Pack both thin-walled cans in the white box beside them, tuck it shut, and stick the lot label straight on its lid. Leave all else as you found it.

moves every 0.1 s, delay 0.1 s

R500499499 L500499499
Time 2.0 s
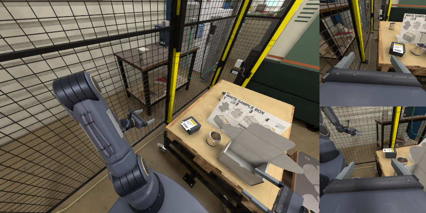C544 R593630273441526577579501561110e601545204 L480641371562536570574505433110e443544310 E536545

E493500
E476501
E451502
R499500500 E422503
E393503
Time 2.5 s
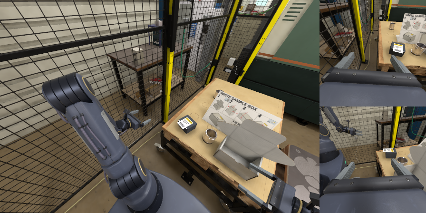C545 R587630283433526569572501569110e603545215 L464641368553536577581505441110e434544303 E530545

E367504
E347505
E332505
E325505
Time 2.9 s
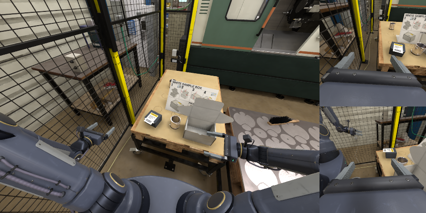C546 R545630321406526524525501597110e594545271 L395641328505536593600505493110e404544257 E498546

E326505
L500500499 E332505
E345505
E363505
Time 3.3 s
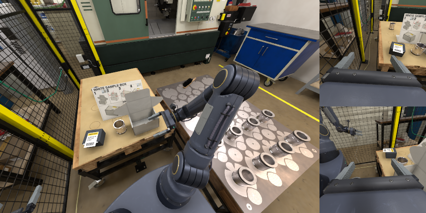C547 R471629326415526455453501588110e540545322 L355640232441536573579505561110e409543185 E456547

E386504
E414503
E446502
hold
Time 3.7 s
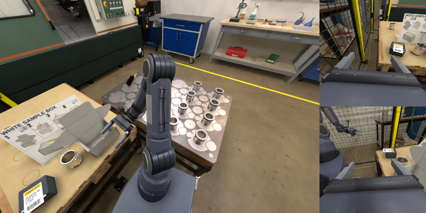C548 R429629302445526421418501557110e493544330 L369640165415536538542505590110e438543148 E429548

hold
hold
hold
hold
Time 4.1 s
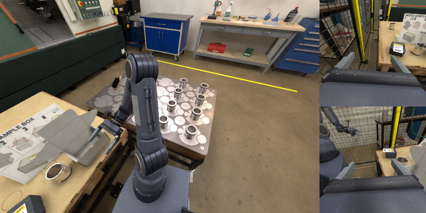C548 R424629297450526417415501552110e486544330 L374640157413536532536505593110e444543145 E425548

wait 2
B497504500
B490513500
B481524500
B472535500
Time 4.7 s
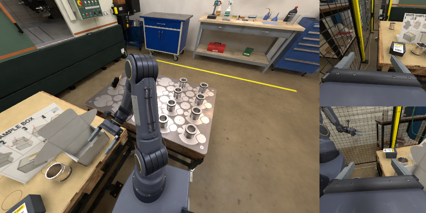C548 R425629297450526417415501552110e487544327 L374640157413536532536505593110e445543142 E425548

B466543500
B463547500
B462548500
B464546500
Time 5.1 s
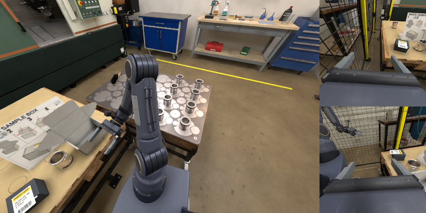C548 R425629297450526417415501552110e487544327 L374640157412536532536505593110e445543142 E425548

B469540500
B475531500
B484520500
B493508501
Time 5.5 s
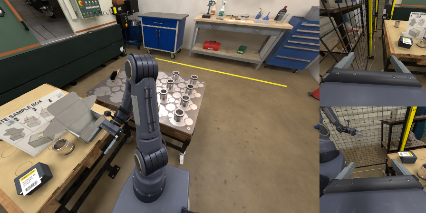C548 R424628298450526417415501552110e486544330 L374640157413536532536505593110e444543145 E425548

B495501501
B489498503
R502499500 B480498505
B472497507
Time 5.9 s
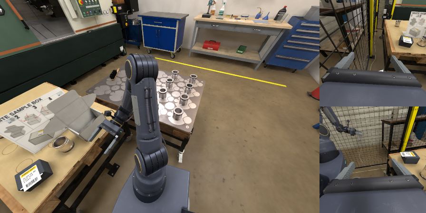C548 R425629297450526417415501552110e488544329 L374640157413536532537505593110e446543144 E425548

B465496509
L501499500 B459494511
B453494512
B446493513
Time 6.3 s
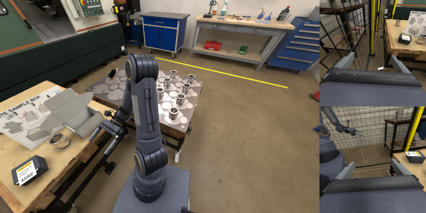C548 R425629297450526417415501552110e489544329 L374640157413536532536505593110e447543144 E425548

B441493515
B436492516
B432491517
B429491518
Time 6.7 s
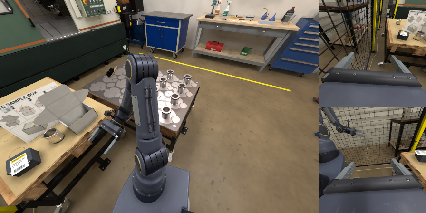C548 R425629297450526417415501552110e489544329 L374640157413536532536505593110e448543144 E425548

B427490519
B425490519
B427491519
B426491519
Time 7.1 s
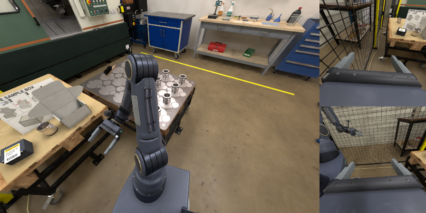C548 R425629297450526417415501552110e490544329 L374640157413536532536505593110e449543143 E425548

B428491518
B431491517
B433491517
B437492516
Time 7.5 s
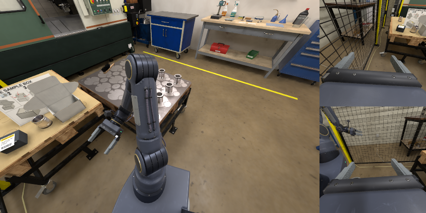C548 R425629297450526417415501552110e489544329 L374640157413536532536505593110e448543144 E425548

B443493515
B449493513
B454494512
B462495510
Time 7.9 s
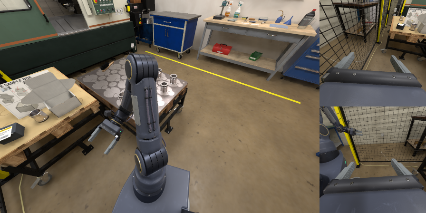C548 R424628298450526417415501552110e487544330 L373640157412536532536505593110e446543144 E425548

B468496509
B475497506
B483499504
B491499502
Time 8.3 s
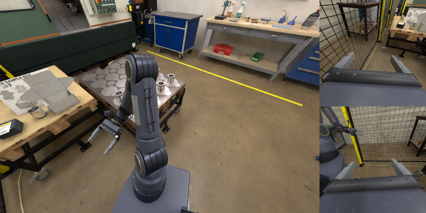C548 R424629297450526417415501552110e486544330 L373640157412536532536505593110e444543144 E425548

B496499501
B497496501
B495493502
B492489503
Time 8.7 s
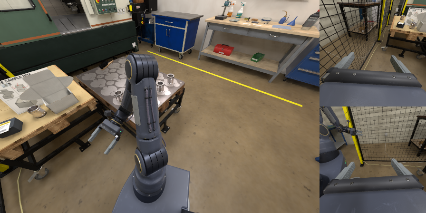C548 R425629298450526417415501552110e487544330 L374640157413536532536505593110e445543145 E425548

B488485503
B485481504
B483478505
B480474506
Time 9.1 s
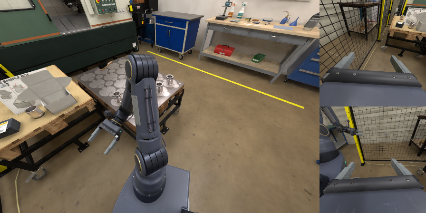C548 R425629297450526417415501552110e487544331 L374640157413536532536505593110e445543146 E425548

B477471507
B474468508
B471464509
B470461509
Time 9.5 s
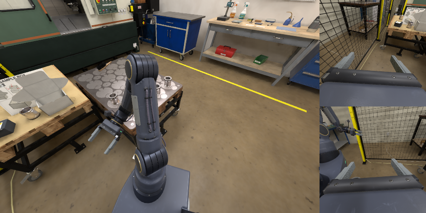C548 R425629297450526417415501552110e488544331 L374640157413536532536505593110e446543146 E425548

B467458510
B465456511
B463453511
B462451511
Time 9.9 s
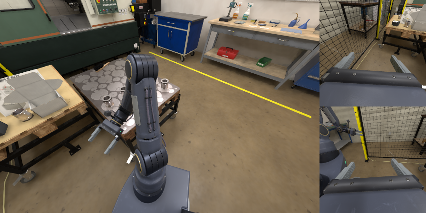C548 R425629297450526417415501552110e488544332 L374640157413536532536505593110e447543146 E425548

B460449512
B458447513
B457444514
B456443514
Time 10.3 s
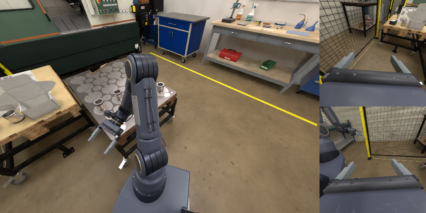C548 R424629297450526417415501552110e489544332 L374640157413536532536505593110e447543147 E425548

B454442514
B453440514
B453439514
B452438514
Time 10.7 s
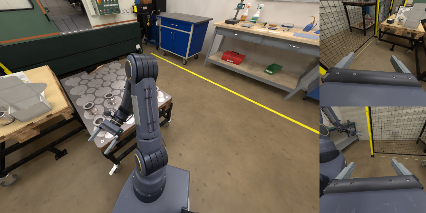C548 R424629298450526417415501552110e489544332 L374640157412536532536505593110e447543147 E425548

B452439515
B452438515
B453439515
B453439514
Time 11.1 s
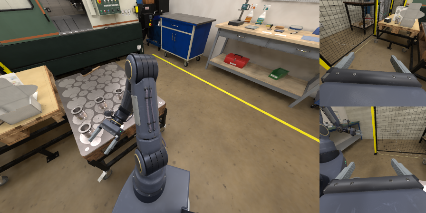C548 R424629297450526417415501552110e488544332 L373640157412536532536505593110e447543147 E425548

B452438515
B452439514
B453440514
B454442514
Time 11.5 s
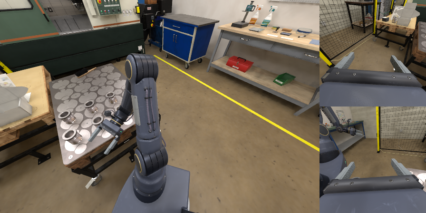C548 R424629297450526417415501552110e489544332 L374640157413536532536505593110e447543147 E425548

B455443514
B456444514
B458446513
B460448512
